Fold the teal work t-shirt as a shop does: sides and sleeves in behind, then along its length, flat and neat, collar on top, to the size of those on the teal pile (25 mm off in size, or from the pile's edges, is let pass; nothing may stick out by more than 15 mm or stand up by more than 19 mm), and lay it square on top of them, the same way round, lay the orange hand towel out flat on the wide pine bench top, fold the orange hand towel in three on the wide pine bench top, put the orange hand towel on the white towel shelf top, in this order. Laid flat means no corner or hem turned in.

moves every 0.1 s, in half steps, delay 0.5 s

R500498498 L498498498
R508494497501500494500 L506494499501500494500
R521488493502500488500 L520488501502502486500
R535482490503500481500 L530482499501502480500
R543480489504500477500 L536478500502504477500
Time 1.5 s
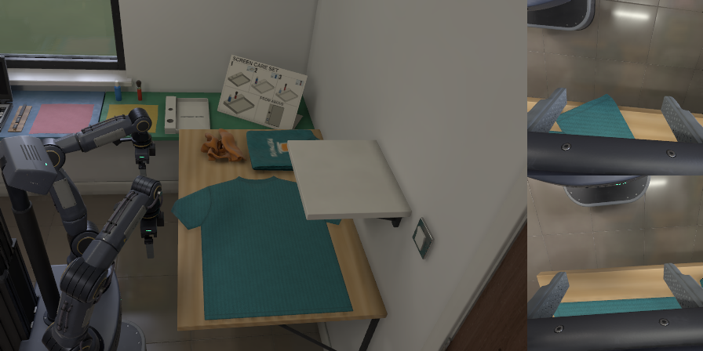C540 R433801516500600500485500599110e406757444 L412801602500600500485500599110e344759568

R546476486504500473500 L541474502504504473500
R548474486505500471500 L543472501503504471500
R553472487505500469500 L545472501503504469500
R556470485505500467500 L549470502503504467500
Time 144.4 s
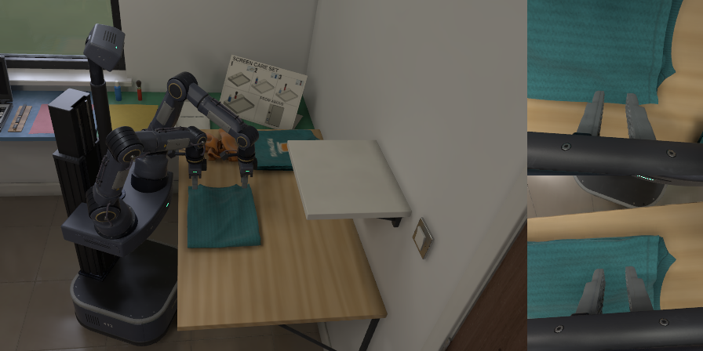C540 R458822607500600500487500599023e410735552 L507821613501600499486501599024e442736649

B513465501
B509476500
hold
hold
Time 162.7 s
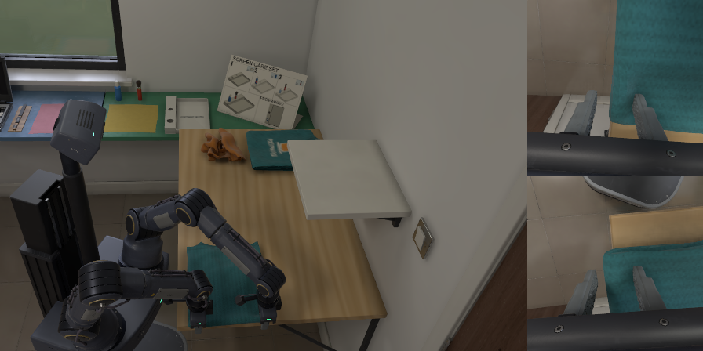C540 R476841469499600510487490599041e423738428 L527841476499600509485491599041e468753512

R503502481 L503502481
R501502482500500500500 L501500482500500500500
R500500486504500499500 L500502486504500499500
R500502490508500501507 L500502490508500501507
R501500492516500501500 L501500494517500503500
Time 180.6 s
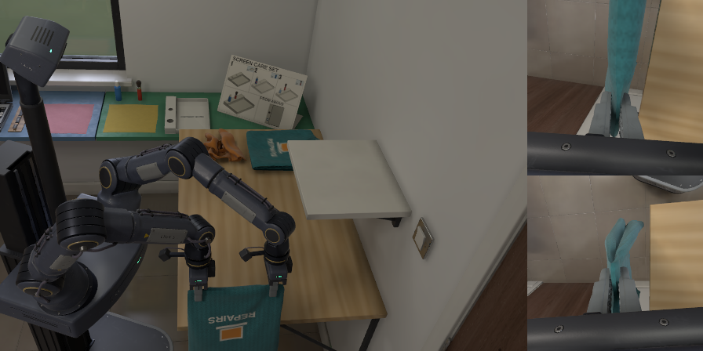C540 R477786459502599485488515598008e421687430 L528786465502599484487516598008e463703515

R492506538 L492508538
R494508535 L493508534
R493510534 L493508534
R493510532 L495510531
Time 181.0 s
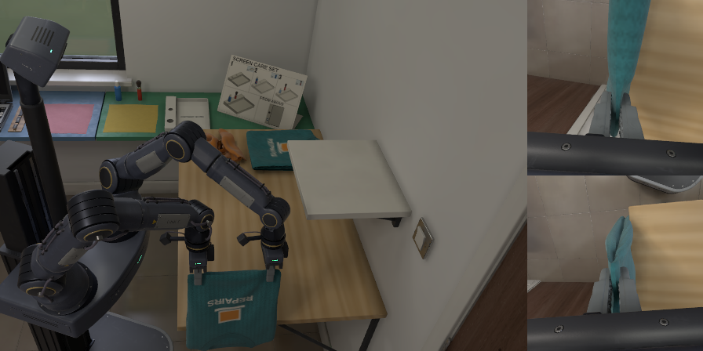C540 R475787472502599483488517598008e425688437 L527787478502598483487517598008e461698522

R494510527 L495510529
R496510525 L494510525
R494510525 L494510525
R494510523 L496510523
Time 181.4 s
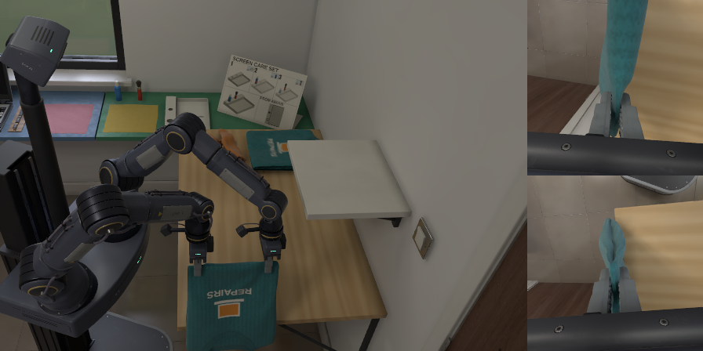C540 R474789480502599483488517598008e428689442 L526789487502598483487517598008e460695526

R495510519 L495508519
R498506511 L496504511
R498500502
hold
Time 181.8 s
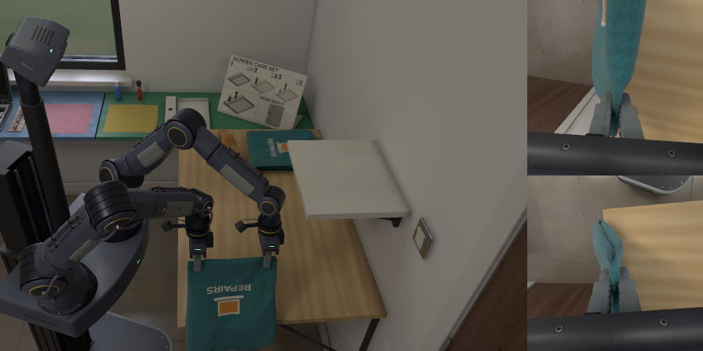C540 R473791486502599483488517598008e430691446 L525791493502598483487517598008e460695529

hold
hold
hold
hold
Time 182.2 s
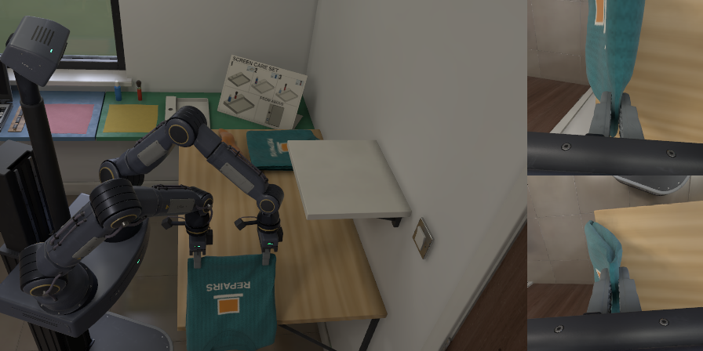C540 R473793490502599483488517598008e432692448 L525793496502598483487517598008e460694531

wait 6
B498504500
B494513500
B490524500
B486534500
B482543500
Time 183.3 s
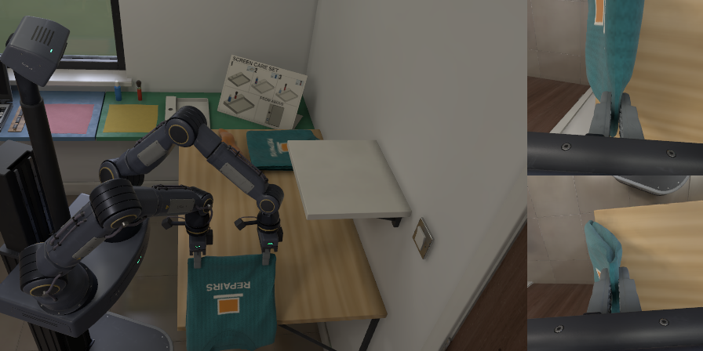C540 R473793490502599483488517598008e432692448 L524793496502598483487517598008e460694531

B478550500
B476554500
B475557500
B475559501
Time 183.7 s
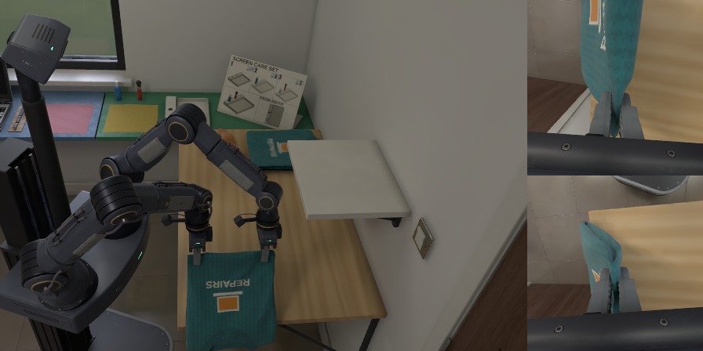C540 R472793497502599483488517598008e430692458 L523793504502599483487517598008e459694541

B474559501
B475557500
B478552500
B481545500
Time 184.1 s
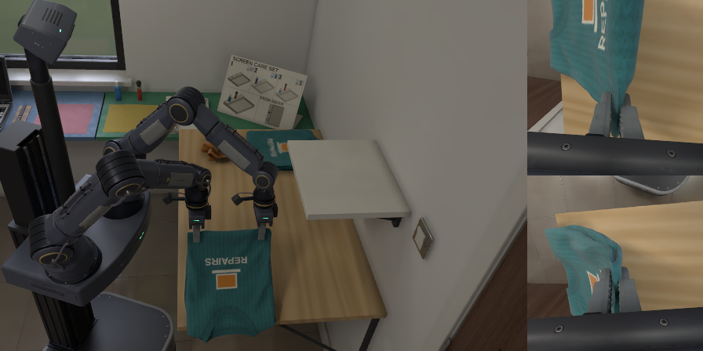C540 R469793522502599483488517598008e427692484 L520793528502598483487517598008e456694566

B485535500
B489526500
B493516500
hold
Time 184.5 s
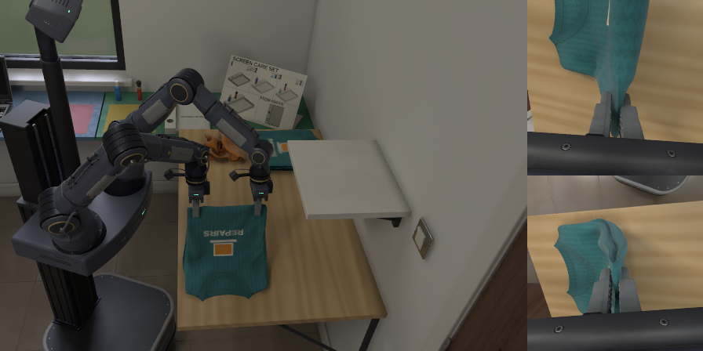C540 R465793549502599483487517598008e424692510 L517793556502598483487517598008e452694593

hold
hold
hold
hold
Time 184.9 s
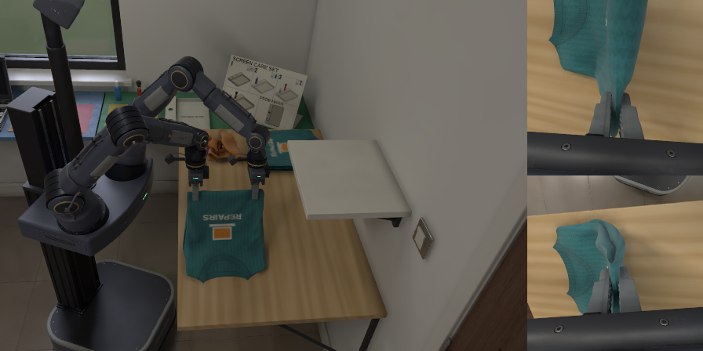C540 R464793565502599483487517598008e422692523 L515793571502598483487517598008e451695606

hold
hold
hold
hold
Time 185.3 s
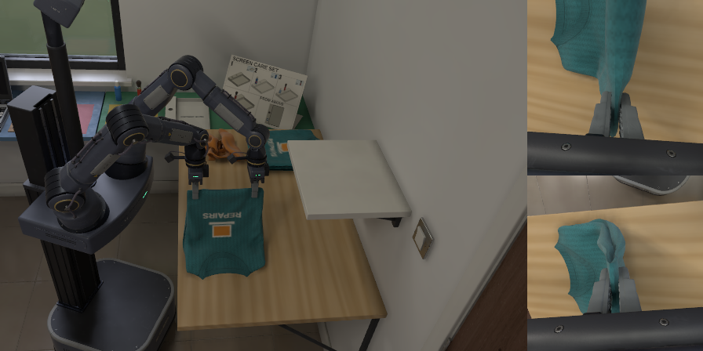C540 R464793565502599483487517598008e422692523 L515793571502599483487517598008e451694606

hold
R498484500 L498484498
R498470500 L498470498
R496464499502500500500 L498462498502500500500
R498462498 L498460498
R500460498 L497460496
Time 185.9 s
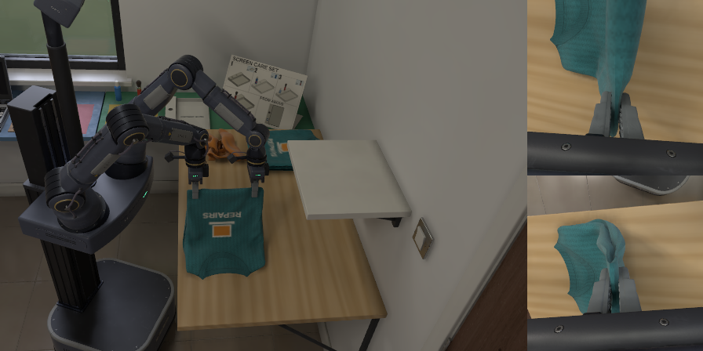C540 R463793565502599483487517598008e422692523 L515793572502598483487517598008e451694606

R498458498 L500458498502500500500
R497454496502500500500 L498454498
R497452496 L497452496
R497452496 L497450496502500500500
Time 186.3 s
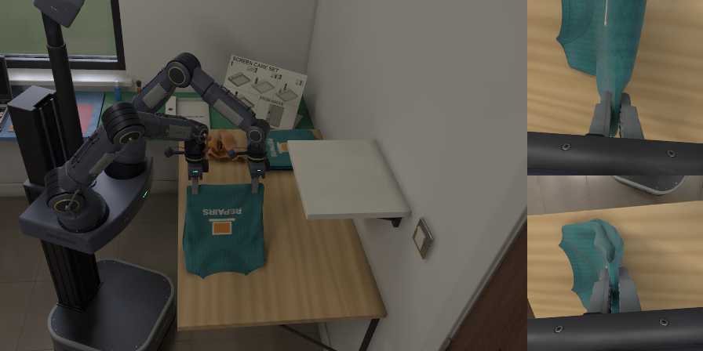C540 R463786565502599484487516598008e419689521 L515786571502599484487516598008e448692607

R497452496500500502500 L498452498502500502500
R499448496 L498448498
R499446496500498500500 L497444496500498500500
R497442494 L497442496
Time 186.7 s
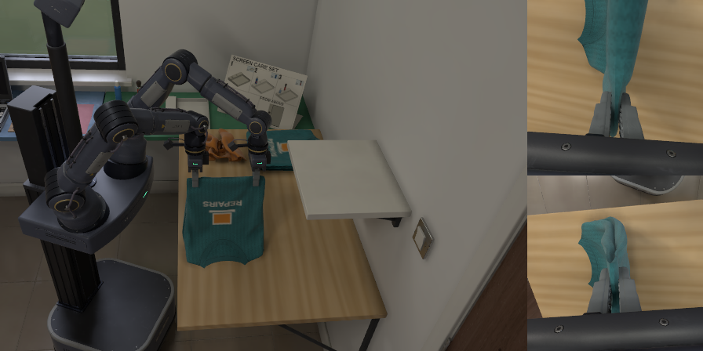C540 R464776564502599485487515598008e415687519 L515776571502599485487515598008e446690608

R499438492500498500500 L497438496500496500500
R500438490500496500500 L499436496500496500500
R498442490500496500500 L499442496500496500500
R498450488500496500500 L497450496500496500500
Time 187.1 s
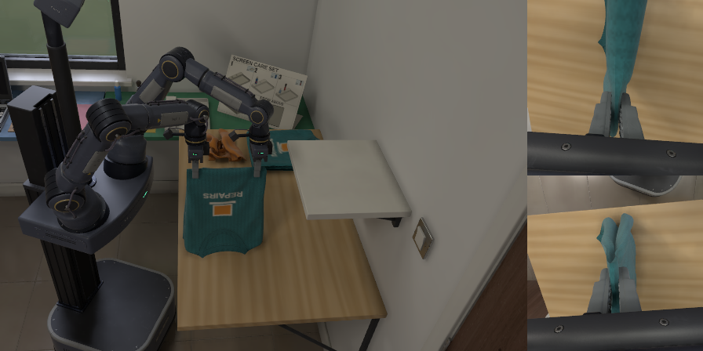C540 R464765564502599486487514598008e411684517 L515765570502599486486514598008e443688608

R500458486500494500500 L496458499500494500500
R499472482498486500500 L495470505500486500500
R500480478498478498500 L492480511500478500500
R500484474498476498500 L487484518500476500500
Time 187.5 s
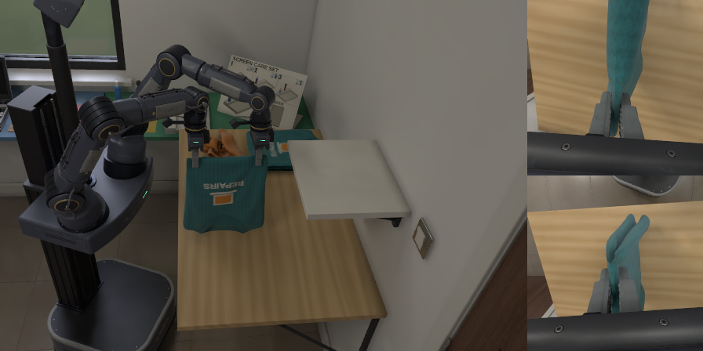C540 R464752562502599486484514598008e407682516 L515752570502599486484514598008e442687608

R500484474500474500500 L483484523498474500500
R500484476500474500500 L483484523498474498500
R502484475498474500500 L483484519500474498500
R504484475498474498500 L482484517500474500500
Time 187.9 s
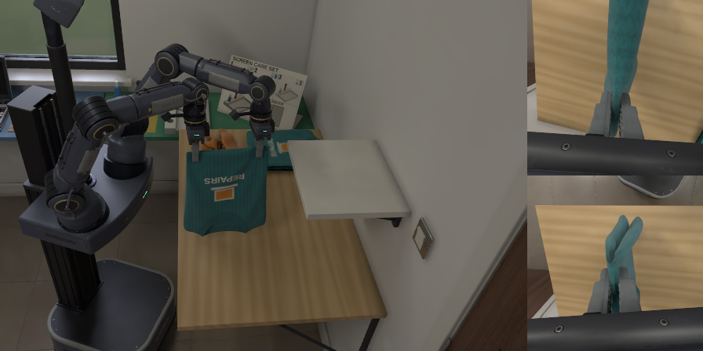C540 R464745558504599486474514596008e404681513 L515745571504599487474514595008e440686609

R506484475500474498500 L481484517500474500500
R505486479500474500500 L481484517500474500500
R505488479500474500500 L480486515500476500500
R507490479498476498500 L480490515498476498500
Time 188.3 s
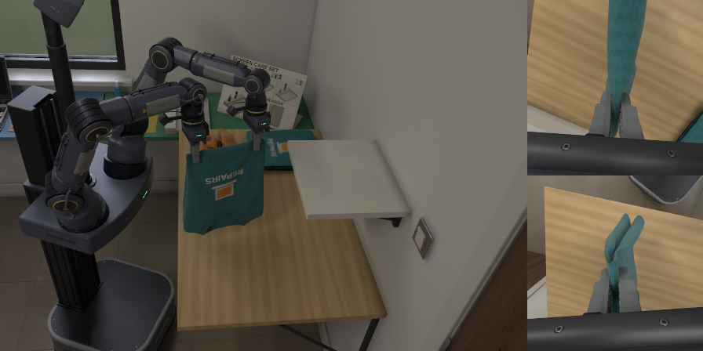C540 R465742552506599487456515589008e401681510 L511742575507599487456515588008e434682612

R509490480498476498500 L478492514500474498500
R507492483500476500500 L478492514500476500500
R509496482500476500500e503506483 L480494511500476500500
R510498484500478498500 L480496511500478500500
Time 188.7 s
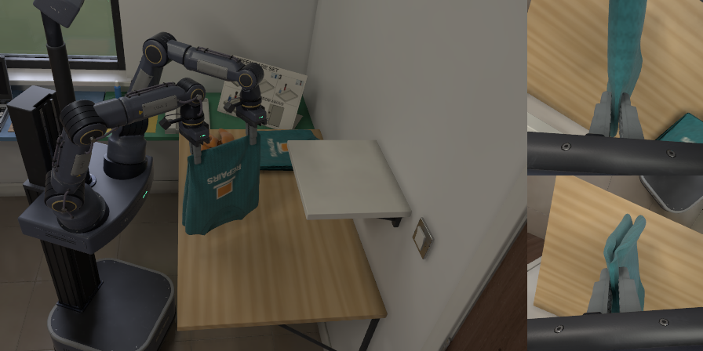C540 R467740547509599488440515578008e399681506 L508739579509599488440515578008e429680615

R510498484500478498500 L477498510500478500500
R508498487500478500500 L477498510500478500500
R508498489500478500500 L477498510500478500500
R510500488500480498500 L479498507500480498500
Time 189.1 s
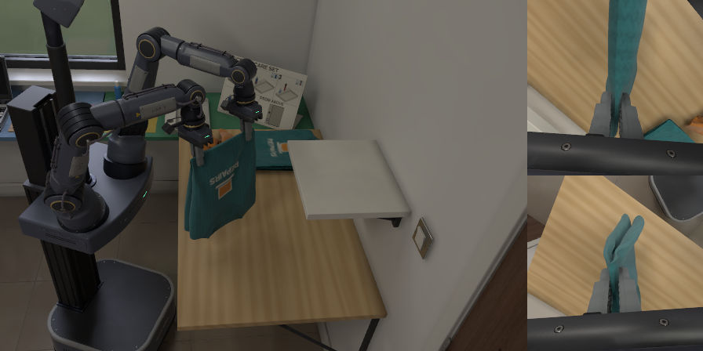C540 R469738543512599489427516566008e398681504 L504738582512599489426516566008e424677618

R510500488500482498500 L479498505500482498500e480494503
R509498491500482498500 L481498505500482500500
R509498492500482500500 L481498505500482500500
R509498492498482500500 L481498505500482500500
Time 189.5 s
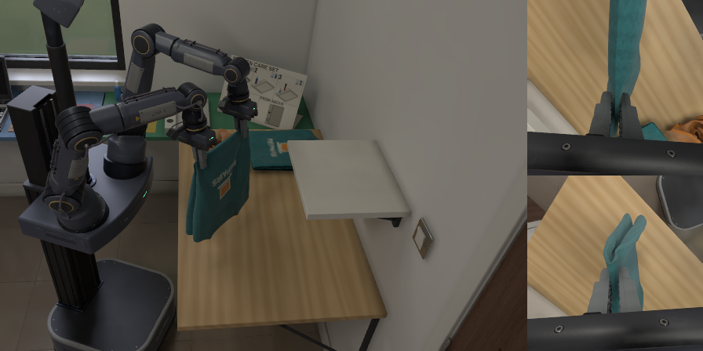C540 R472738540514599492417516553008e398682501 L499738584514599491417516553008e420676621

R507498493498484498500 L483498505500484500500
R507498493500486498500 L482498503500486498500
R505498495500488500500 L484498503500486498500
R504498497500492500500 L490498502
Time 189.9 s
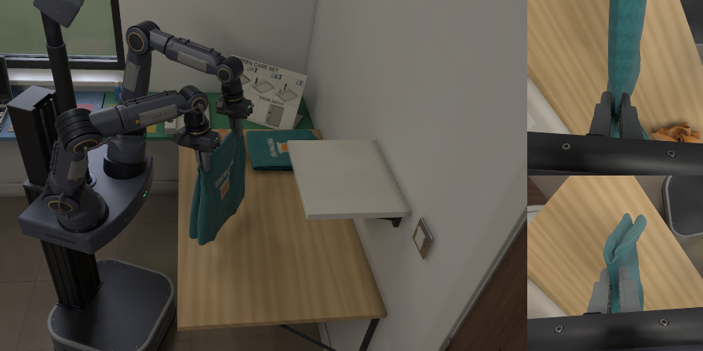C540 R474738538515599493410517541008e399683500 L496738585515599493410517541008e416675622

hold
hold
hold
hold
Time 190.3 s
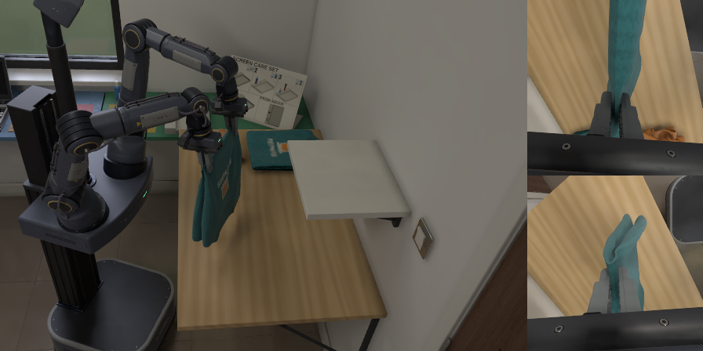C540 R476738536516598495406517531008e399683499 L492738586517598495406518530008e413674625

hold
R496498503 L496498503
hold
hold
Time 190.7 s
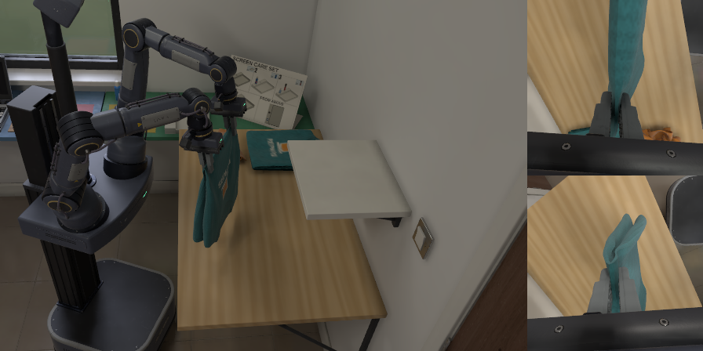C540 R477738536517598495406517530008e400683499 L492738586517598495406518530008e413674625

hold
hold
hold
hold
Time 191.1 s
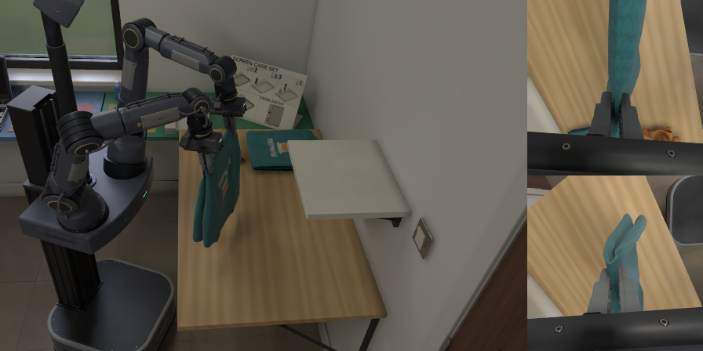C540 R477738536517598495406517530008e400683499 L492738586517598495406517530008e412674625

hold
hold
hold
hold
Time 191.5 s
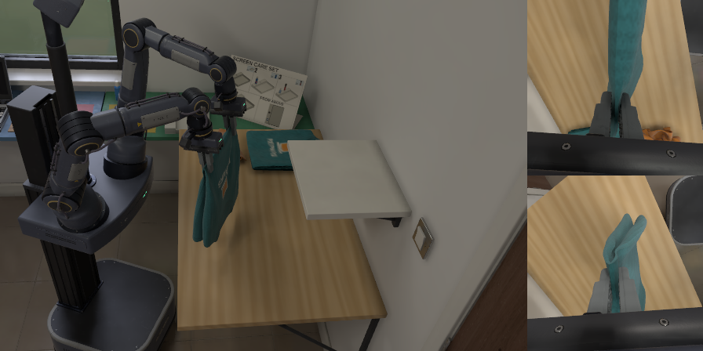C540 R477738536517598495406517530008e400683499 L492738586517598495406517530008e412674625

hold
B501503502
B504509506
B507518512
B510527518
B514536524
L499498504 B517543529
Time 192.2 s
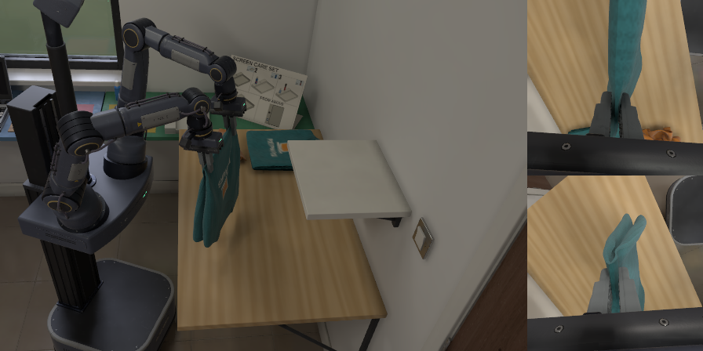C540 R477738537517598495406517530008e400683499 L492738586517598495406518529008e413674626

B518549533
B520555536
B522560540
L499500508498498500500 B523561541
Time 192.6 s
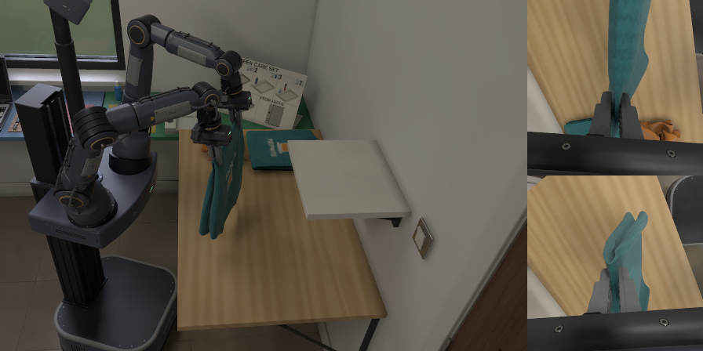C540 R486738552517598496405517525008e412683511 L499738602517598496405518524008e418674638

B524564543
B523562542
B522562541
B522560539
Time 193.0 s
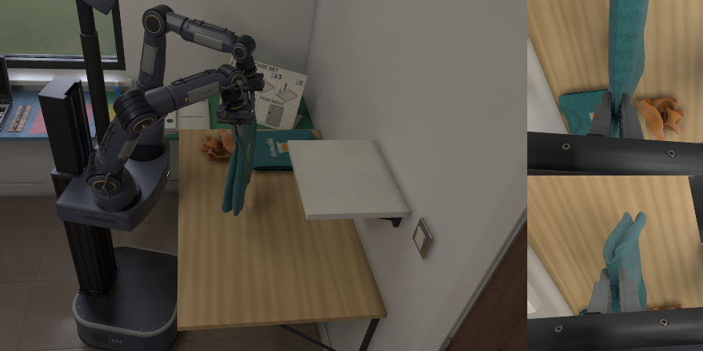C540 R501738581517598497403517516008e427683529 L509738632517598498403518516008e423674656

L498498500500500500500 B520554536
L497498496 B518548533
B516542529
B514535523
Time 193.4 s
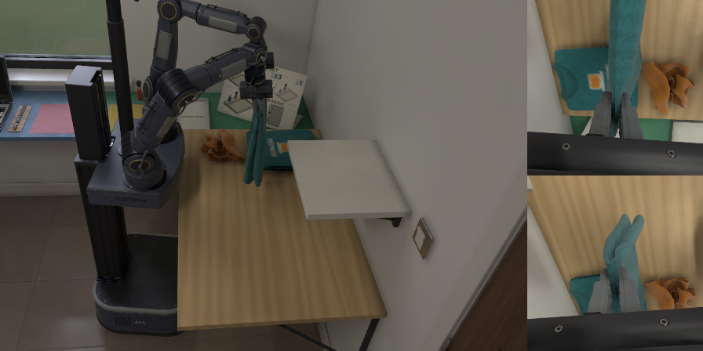C540 R518738627517598500402517501008e455683569 L518738679517598500402517500008e431674694

B511527518
B507518512
B503509506
hold
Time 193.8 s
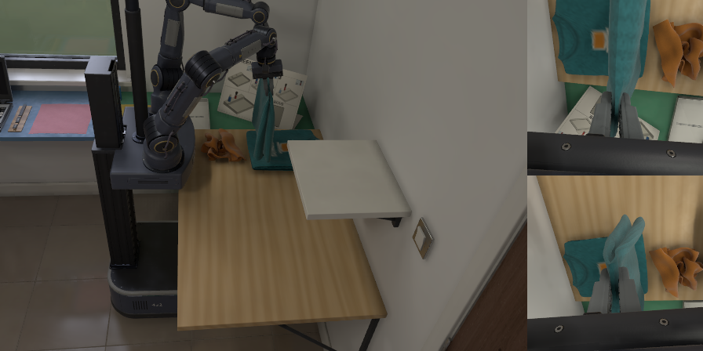C540 R525738662517598501402517491008e469683597 L520738713517599501402517491008e432674719

hold
hold
R498500502
hold
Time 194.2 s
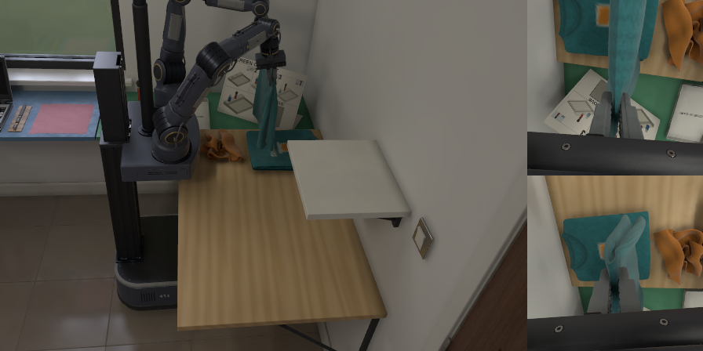C540 R528738675517598502402517487008e473683608 L521738727517599502402517487008e432674728

hold
hold
hold
hold
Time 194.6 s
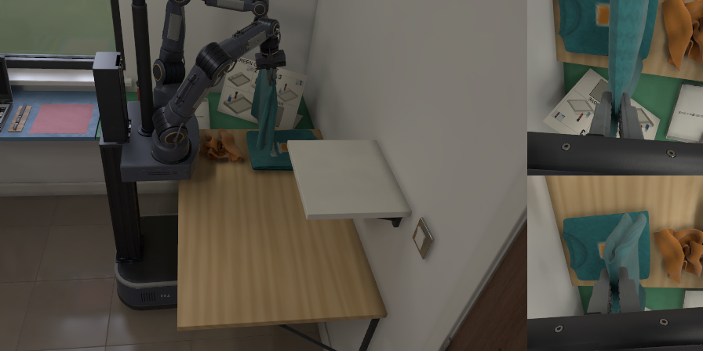C540 R527738675517598502402517487008e473683608 L521738726517598502402517487008e432674728

hold
hold
hold
hold
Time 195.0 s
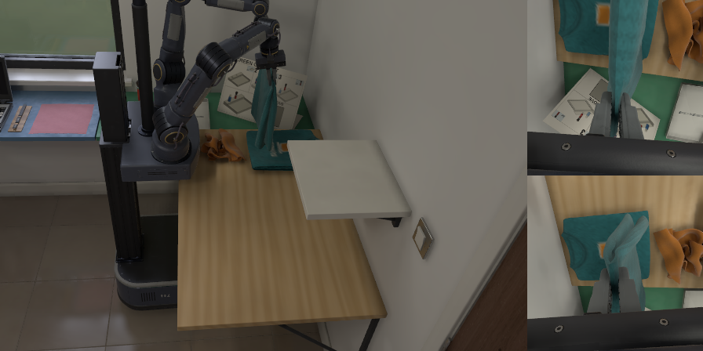C540 R527738675517598502402517487008e473683608 L520738726517598502402517487008e432674728

hold
hold
hold
hold
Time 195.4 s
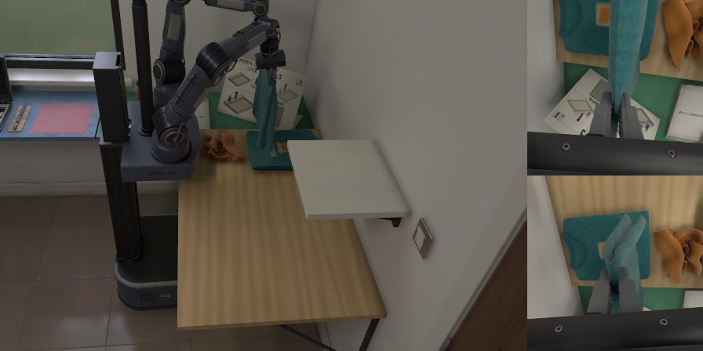C540 R527738675517598502402517487008e473683608 L521738726517598502402517487008e432674728

hold
hold
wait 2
R510498500500500498500 L510498500500500498500
R525500502501500496500 L525498502501500496500
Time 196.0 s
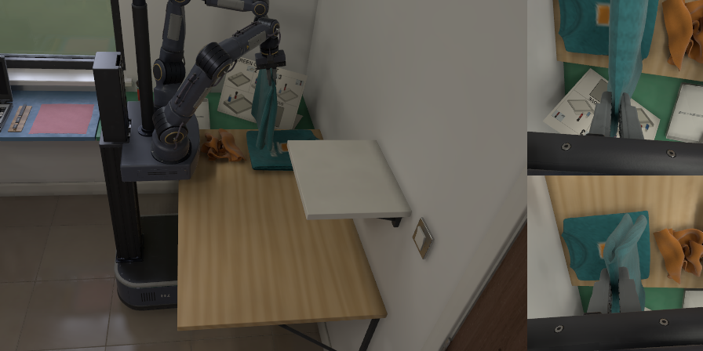C540 R527738675517598502402517487008e473683608 L521738726517598502402517487008e432674728

R533500503501500496500 L533500503501500496500
R535498502501500494500 L533500503501500496500
R533498503 L533498503501500494500
R533498503501500494500 L535498502501500494500
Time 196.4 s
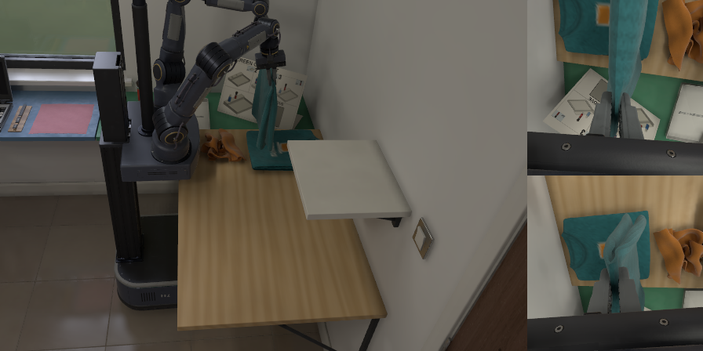C540 R528738675518598502402518488008e474683609 L521738726518598502402518487008e433674728

R537500502501500494500 L537500504499500494500
R539500504501500494500 L539500504501500494500
R541500503501500492500 L541500503501500492500
R541500503501498492500 L541500503501500492500
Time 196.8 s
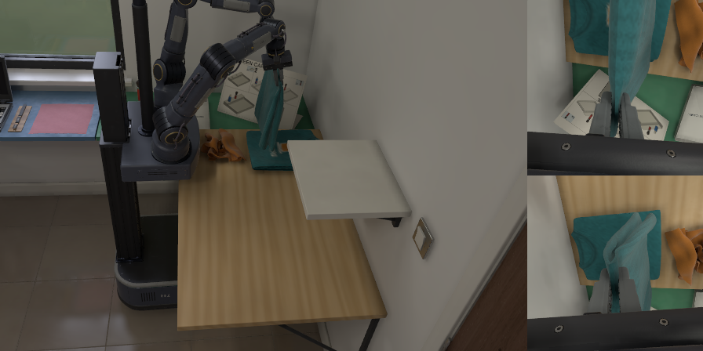C540 R536738675521598503403521488008e477685611 L529738727521598503403521487008e438675724

R541500503501498492500 L541500505501498492500
R543500503501500492500 L543500505501500492500
R543502505501500492500 L543502505501500492500
R545502505501500492500 L543502505501500492500
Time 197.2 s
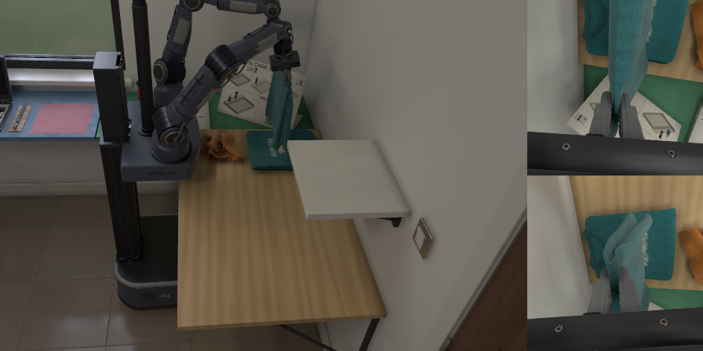C540 R545739676526597503404526488008e481687613 L539739728525597503404526488008e445677722

R545502505501500492500 L545502505501500492500
R543502505501500492500 L545502505503500491500
R545502505501500492500 L545502505503500491500
R545502505503500491500 L545502505501500492500
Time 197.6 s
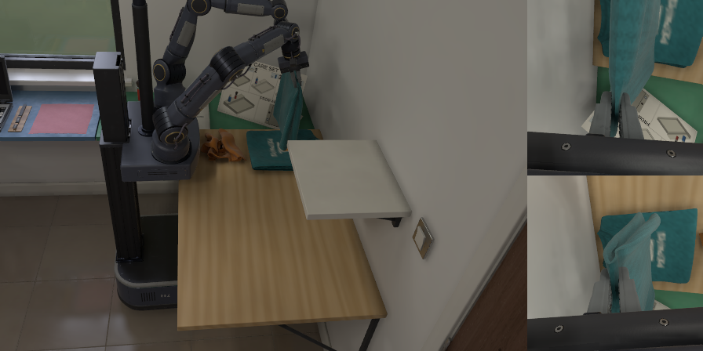C540 R555739677531595504406531488008e485690616 L549739729531595504406531488008e452680720

R543502505503500491500 L545502505501500492500
R545504505501500492500 L545502505500500490500
R545504505501500492500 L543504505501500492500
R546504507501500492500 L545506505501500494500
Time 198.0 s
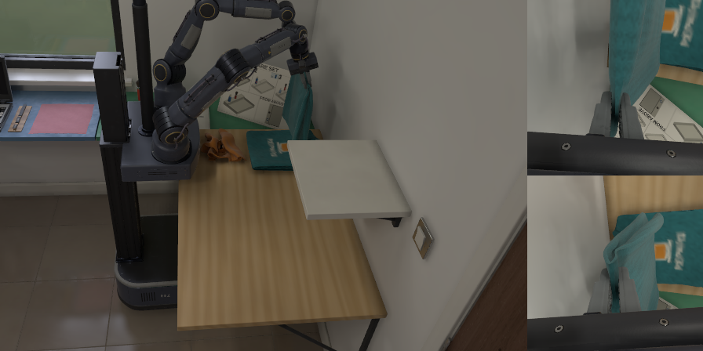C540 R565740678535594504407535488008e489693619 L558740730535594505407535488008e458682719

R548506506501500492500 L548506506501500494500
R547508505501500494500 L548506506501500492500
R547508505501500494500 L546508507501500492500
R543508505501500494500 L543508505501500494500
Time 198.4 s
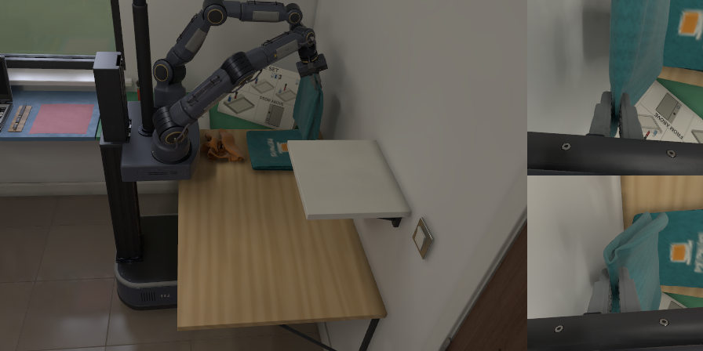C540 R576741680540591505409541489008e494698625 L570741731541591505410541489008e467688719

R537508506501500494500 L539510504501500494500
R531510505501500492500 L533510505501500494500
R525512502 L525510504501500494500
R518512501501500494500 L516510501501500494500
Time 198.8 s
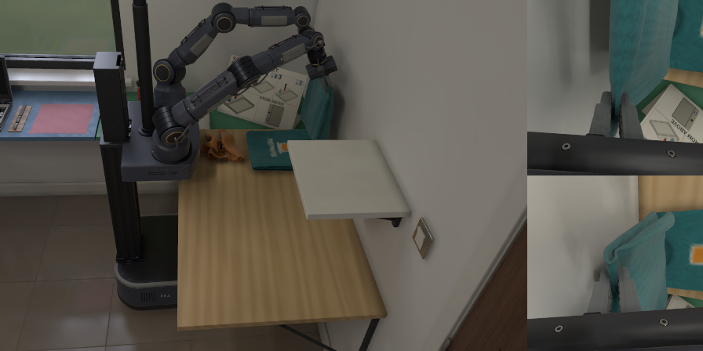C540 R588743681544589506411545489007e499705631 L581743732545589506411545489008e476695719

R512512500 L510512500
R504512499 L504514499
R502514500 L502514500500500498500
R500516500 L502516502
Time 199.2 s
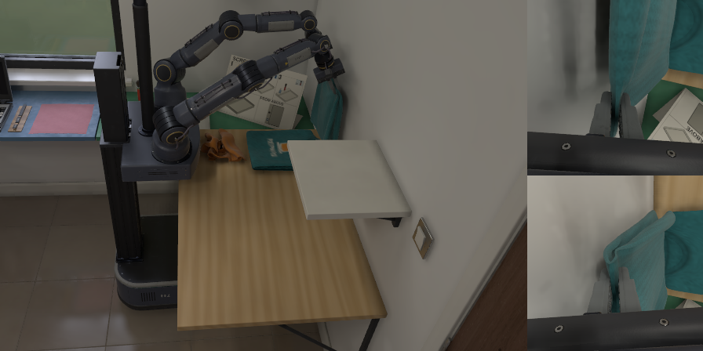C540 R595746682548588506413548489007e502709635 L588746734547588507413548489008e482701720

R500516498 L502516502
R500516498 L500516500
R500518498 L498516498
R500516498 L498516498
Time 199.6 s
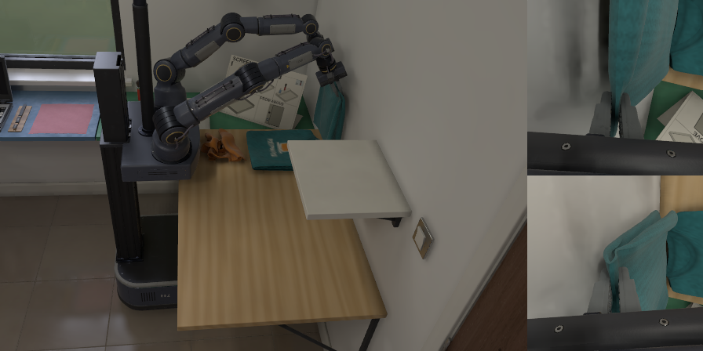C540 R598749682549587506414550489007e504712636 L591749734549587507414550489008e483703720

R498514500 L498514498
R496514501 L498512500
L498508500
R498500498
